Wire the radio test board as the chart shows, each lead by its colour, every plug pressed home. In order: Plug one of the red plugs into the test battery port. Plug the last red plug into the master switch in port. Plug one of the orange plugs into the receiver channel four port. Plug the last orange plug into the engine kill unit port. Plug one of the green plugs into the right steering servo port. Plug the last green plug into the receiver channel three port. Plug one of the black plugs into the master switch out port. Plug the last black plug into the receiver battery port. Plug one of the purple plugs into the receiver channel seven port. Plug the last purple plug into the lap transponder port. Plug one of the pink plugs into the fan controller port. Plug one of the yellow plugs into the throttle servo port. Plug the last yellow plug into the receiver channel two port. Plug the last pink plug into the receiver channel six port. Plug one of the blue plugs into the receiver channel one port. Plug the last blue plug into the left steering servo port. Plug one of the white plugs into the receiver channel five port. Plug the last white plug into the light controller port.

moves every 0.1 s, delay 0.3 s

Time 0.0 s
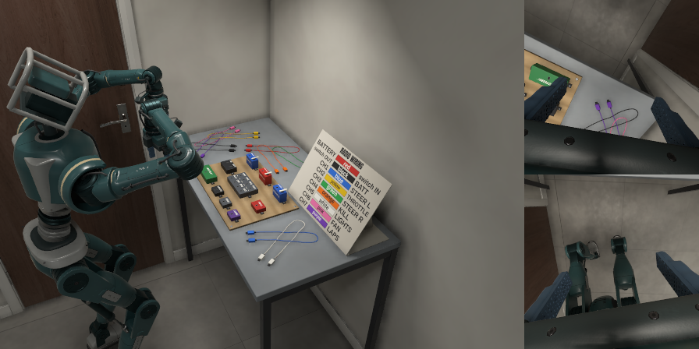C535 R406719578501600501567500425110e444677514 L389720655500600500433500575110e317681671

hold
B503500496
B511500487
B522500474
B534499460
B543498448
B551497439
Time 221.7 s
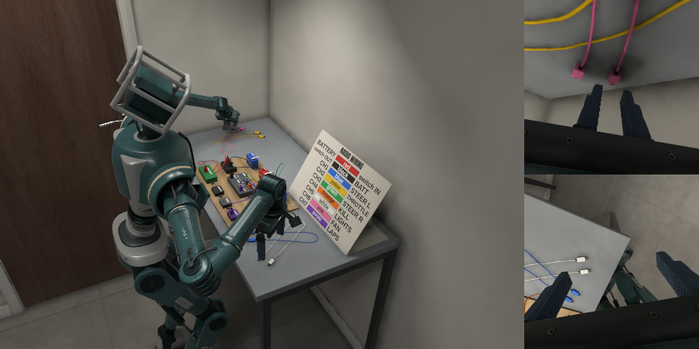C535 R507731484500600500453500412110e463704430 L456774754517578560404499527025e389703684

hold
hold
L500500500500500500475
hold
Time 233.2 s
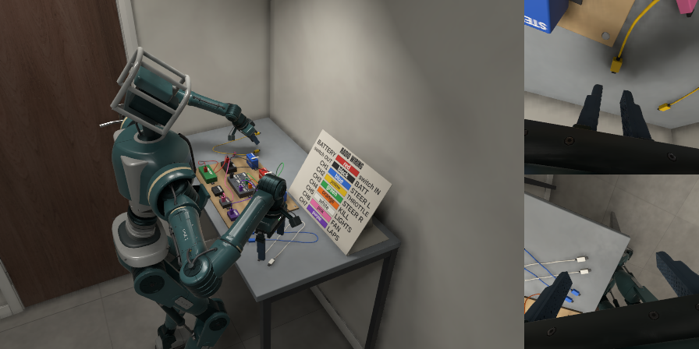C535 R507731484500600500453500412110e463705430 L489765695543584532440500580025e393697683

L501514502
L502521502
L502525501
L501522500
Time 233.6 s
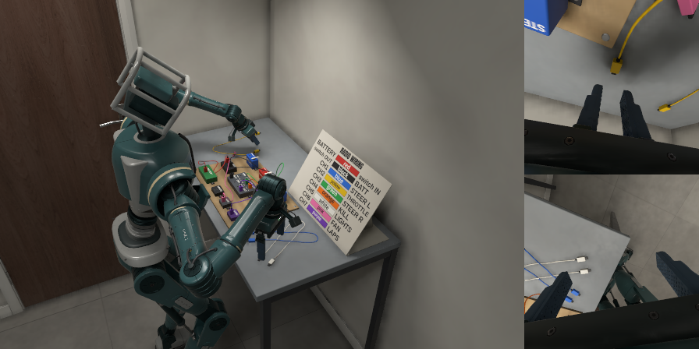C535 R507731484500600500453500412110e463705430 L489767696543584532440500580025e394699683

L500516500
L500509500
L500505500
L500502500
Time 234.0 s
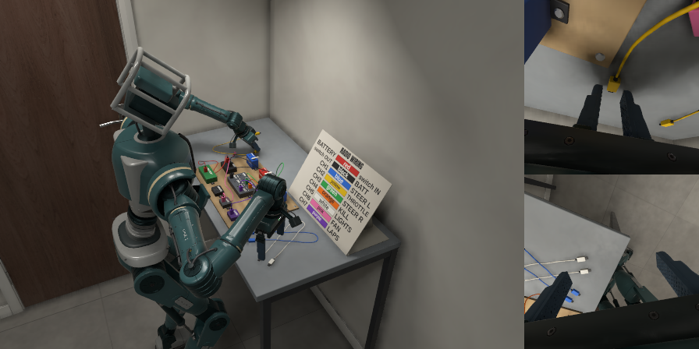C535 R507731484500600500453500412110e463705430 L489776696543584532440500580025e396702683

hold
L500500500500500500475
hold
hold
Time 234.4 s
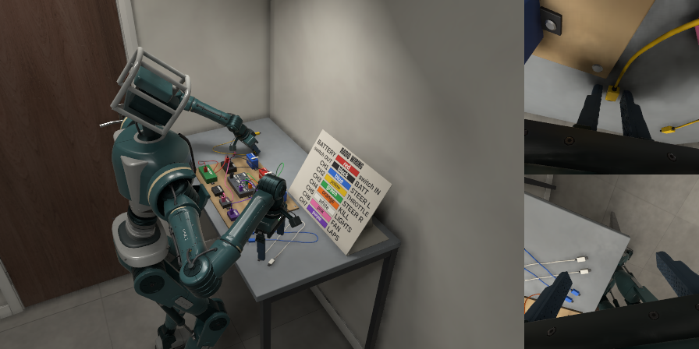C535 R507731484500600500453500412110e463705430 L489778696543584532440500580025e397702683

hold
hold
hold
hold
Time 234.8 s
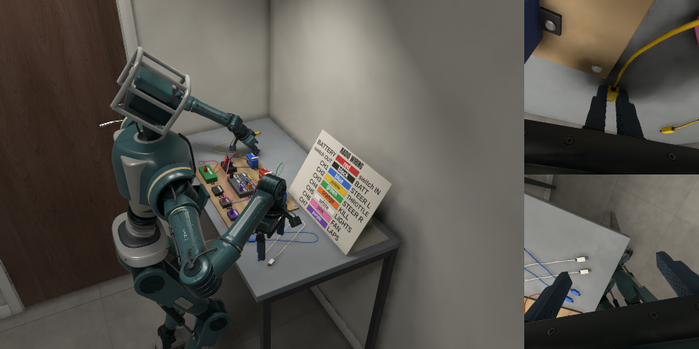C535 R507731484500600500453500412110e463705430 L489778696543584532440500580013e397702683

hold
L499493499
L498483498498499499500e494491501
L498467496491496497500
L498454492483492495500
L499446488476488495500
L501441485471485495500
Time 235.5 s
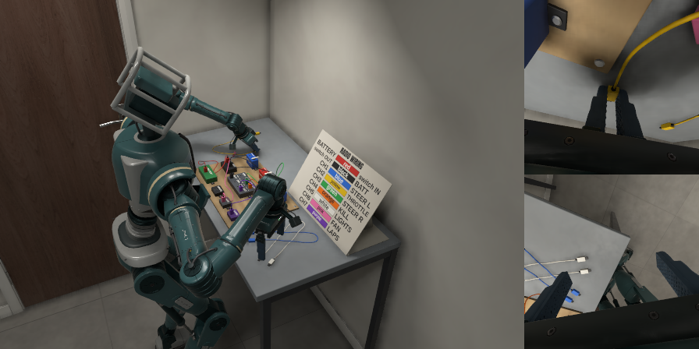C535 R507731484500600500453500412110e463704430 L489773695543585530439503579013e394699683

L502439481468484496500
L503441478467484498500e500488499
L505444472467484501500e504485498
L507451465467484503500
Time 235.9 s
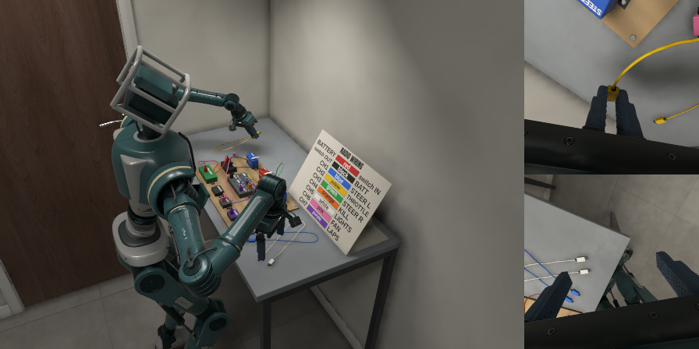C535 R507731484500600500453500412110e463704430 L489746689548588503426538555013e388695684

L508465455468485505500
L509482446468486507500
L510495440468486509500
L510505439468487511500e514503499
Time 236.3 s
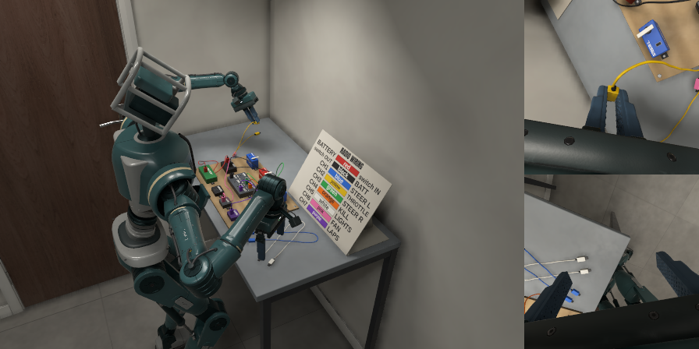C535 R507731484500600500453500412110e463705430 L491727677549584476417553518013e391690683

L509519445468488513500e513511500
L507533454469489514500e514520500
L505548468470491516500e516526499
L505556479473492516500
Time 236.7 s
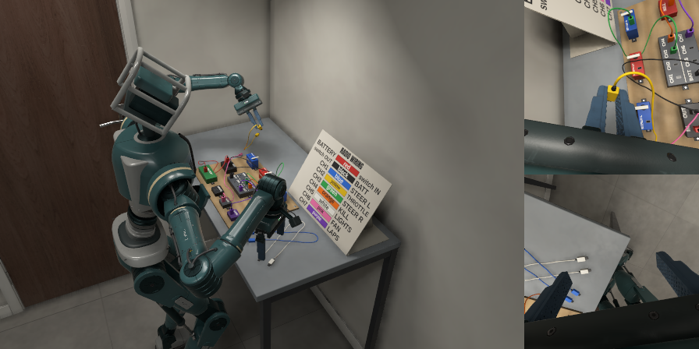C535 R507731484500600500453500412110e463705430 L496727649544571445410536474013e397692683

L504553488482495511500
L502545492491498506500e510529496
L502529495497499502500e505520497
L501516497e504512498
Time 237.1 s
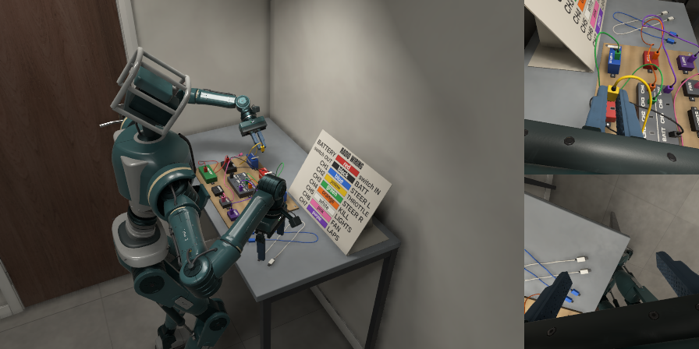C535 R507731484500600500453500412110e463705430 L498749638538554425410503456013e404705682

L501506499e502504499
L500502500
hold
hold
